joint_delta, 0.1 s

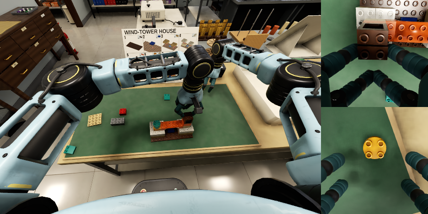R joints 91 31 -108 46 103 -77 38, 618 -312 47, 0 0 -100, 92 -40 0, 66, tips 19 -40 125, 19 42 127, -19 41 127, -19 -42 127. L joints 90 -6 -86 79 89 -91 -1, 395 -131 130, -1 -4 -100, -6 100 -4, 24, tips 19 18 130, 19 -22 131, -19 -6 131, -19 3 131. Torso joints 646. Base. Head -4 54. Camera 128 -7 536, 58 -4 -81, -7 -100 0

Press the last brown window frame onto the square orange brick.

R484494501489498512496477t500510497i500487498m500488498r500512498 L499497499495499501498485t500471485i500547466m500542461r500459460 B500500500
